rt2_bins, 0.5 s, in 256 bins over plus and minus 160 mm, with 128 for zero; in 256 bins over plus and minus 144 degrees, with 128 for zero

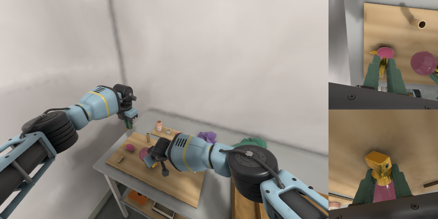R 520 154 33, 30 37 -88, -79 61 -1, 29. L 627 295 161, 0 1 -100, -39 -92 -1, 13. Base. Camera 116 14 649, 81 13 -57, 16 -99 0

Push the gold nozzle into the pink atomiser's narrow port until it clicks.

0 127 128 151 132 131 123 209 128 128 128 128 128 128 255 128 128 128
